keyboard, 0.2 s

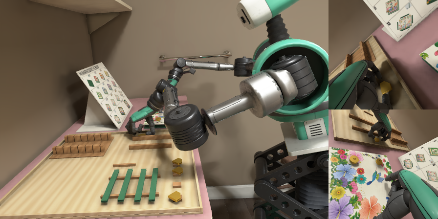R 1 338 1287, 1 100 1, -74 1 -67, 72, tips 15 -12 123, 16 106 124, 6 43 75, -10 40 67, -22 39 60. L -118 378 1024, -6 100 0, 99 6 -11, 24, tips 17 -20 106, 16 -73 107, 6 -44 75, -10 -40 66, -22 -39 60. Base. Camera 385, -2 26 97, 100 7 0

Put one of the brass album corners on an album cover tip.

L> f5
